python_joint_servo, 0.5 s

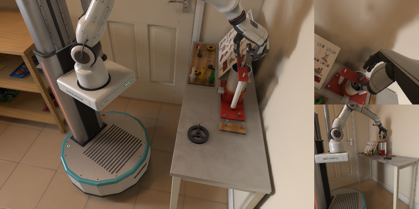R joints -30 24 82 -10 42 -2, 674 397 1030, -3 12 -99, 92 38 2, 48, tips 21 31 177, 34 101 179, 9 101 178, -14 57 94, -30 55 85. Torso joints 458. Base. Camera 840 -543 1594, -40 57 -71, 82 57 -1
arm.servo_j([-0.529, 0.415, 1.423, -0.171, 0.730, -0.027])
arm.gripper.move(0.048)
arm.move_thumb(0.021, 0.031, 0.177)
arm.move_index(0.034, 0.101, 0.179)
arm.move_middle(0.009, 0.101, 0.178)
arm.move_ring(-0.014, 0.057, 0.094)
arm.move_little(-0.030, 0.055, 0.085)
torso.move(0.458)
base.move(0.000, 0.000, 0.000)

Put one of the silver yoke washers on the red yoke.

arm.servo_j([-0.529, 0.406, 1.388, -0.187, 0.785, -0.043])
arm.move_thumb(0.021, 0.032, 0.177)
arm.move_little(-0.030, 0.055, 0.084)
